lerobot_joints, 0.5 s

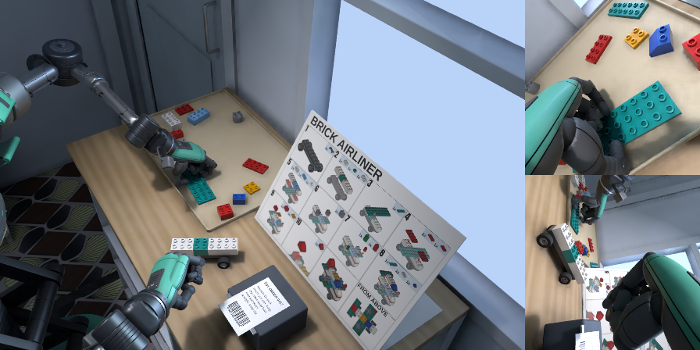R joints 50 60 -34 116 104 -45 -74, 534 -113 963, 61 35 -71, -14 93 34, 0, tips 21 44 80, 17 48 125, 6 44 75, -10 40 66, -22 39 60. L joints 88 72 -88 124 44 -78 84, 500 280 835, -1 0 -100, -90 -43 1, 22, tips 16 -21 106, 17 -72 106, 6 -44 74, -10 -40 66, -21 -39 60. Torso joints 186. Base. Camera 622 -628 1717, 4 72 -69, 100 -6 0
{"right_j1.pos": 49.7, "right_j2.pos": 60.3, "right_j3.pos": -33.9, "right_j4.pos": 116.0, "right_j5.pos": 103.7, "right_j6.pos": -44.5, "right_j7.pos": -73.8, "right_grip.pos": 0, "right_thumb_x.pos": 21.2, "right_thumb_y.pos": 44.1, "right_thumb_z.pos": 80.2, "right_index_x.pos": 17.1, "right_index_y.pos": 48.0, "right_index_z.pos": 124.6, "right_middle_x.pos": 6.1, "right_middle_y.pos": 43.6, "right_middle_z.pos": 74.7, "right_ring_x.pos": -9.8, "right_ring_y.pos": 40.0, "right_ring_z.pos": 66.4, "right_little_x.pos": -22.0, "right_little_y.pos": 38.6, "right_little_z.pos": 59.6, "left_j1.pos": 87.9, "left_j2.pos": 72.3, "left_j3.pos": -87.7, "left_j4.pos": 124.5, "left_j5.pos": 44.1, "left_j6.pos": -77.9, "left_j7.pos": 84.1, "left_grip.pos": 22, "left_thumb_x.pos": 16.3, "left_thumb_y.pos": -21.4, "left_thumb_z.pos": 106.2, "left_index_x.pos": 16.8, "left_index_y.pos": -72.3, "left_index_z.pos": 106.4, "left_middle_x.pos": 6.2, "left_middle_y.pos": -43.7, "left_middle_z.pos": 74.2, "left_ring_x.pos": -10.1, "left_ring_y.pos": -40.5, "left_ring_z.pos": 66.1, "left_little_x.pos": -21.1, "left_little_y.pos": -39.3, "left_little_z.pos": 59.9, "t1.pos": 186.2, "forward.pos": 0.0, "left.pos": 0.0, "turn_left.pos": 0.0}

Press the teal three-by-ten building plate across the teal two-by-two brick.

{"right_j1.pos": 49.8, "right_j2.pos": 60.3, "right_j3.pos": -33.9, "right_j4.pos": 115.9, "right_j5.pos": 103.7, "right_j6.pos": -44.5, "right_j7.pos": -73.8, "right_grip.pos": 0, "right_thumb_x.pos": 21.0, "right_thumb_y.pos": 44.5, "right_thumb_z.pos": 79.8, "right_index_x.pos": 16.8, "right_index_y.pos": 47.7, "right_index_z.pos": 124.7, "right_middle_x.pos": 6.0, "right_middle_y.pos": 43.6, "right_middle_z.pos": 74.6, "right_ring_x.pos": -9.8, "right_ring_y.pos": 40.0, "right_ring_z.pos": 66.3, "right_little_x.pos": -21.9, "right_little_y.pos": 38.6, "right_little_z.pos": 59.6, "left_j1.pos": 87.8, "left_j2.pos": 72.2, "left_j3.pos": -87.7, "left_j4.pos": 124.5, "left_j5.pos": 44.2, "left_j6.pos": -77.9, "left_j7.pos": 84.2, "left_grip.pos": 5, "left_thumb_x.pos": 17.1, "left_thumb_y.pos": -31.5, "left_thumb_z.pos": 104.5, "left_index_x.pos": 17.9, "left_index_y.pos": -63.4, "left_index_z.pos": 105.0, "left_middle_x.pos": 6.2, "left_middle_y.pos": -43.7, "left_middle_z.pos": 71.2, "left_ring_x.pos": -10.1, "left_ring_y.pos": -40.5, "left_ring_z.pos": 63.1, "left_little_x.pos": -21.1, "left_little_y.pos": -39.3, "left_little_z.pos": 57.9, "t1.pos": 186.1, "forward.pos": 0.1, "left.pos": -0.2, "turn_left.pos": 0.0}
